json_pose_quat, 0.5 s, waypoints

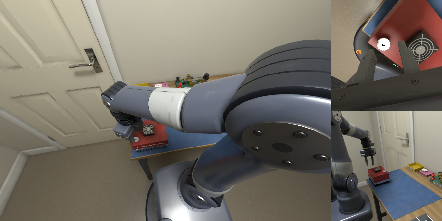R 274 226 141, 0 -1 -100, 86 -51 1, 38. Base. Camera 13 141 624, 60 -10 -80, -17 -99 0
{"arm": {"position": [0.274, 0.226, 0.141], "rotation": [0.004, 0.869, 0.495, 0.000], "gripper": 0.038}, "base": [0.000, 0.000, 0.000]}

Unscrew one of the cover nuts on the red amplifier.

{"arm": {"position": [0.268, 0.229, 0.107], "rotation": [0.004, 0.863, 0.505, 0.000]}}
